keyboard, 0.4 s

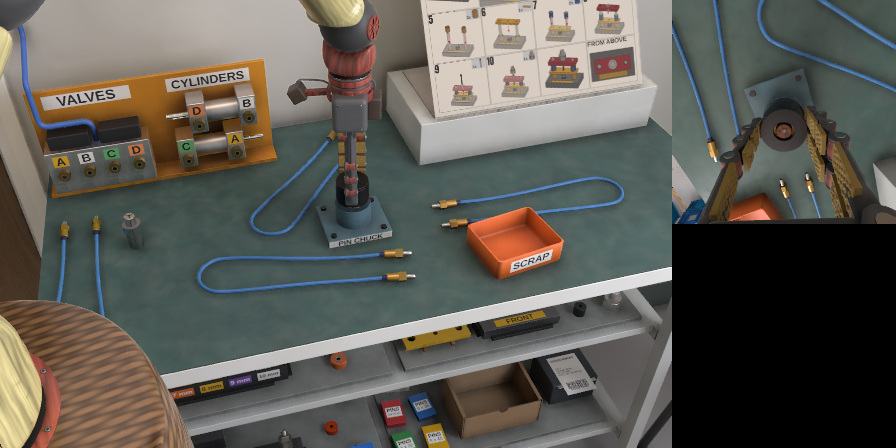R 3 710 962, 0 100 0, 4 0 100, 52. Camera 1651, -2 64 77, 100 3 0

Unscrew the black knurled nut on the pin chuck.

> q48 x9
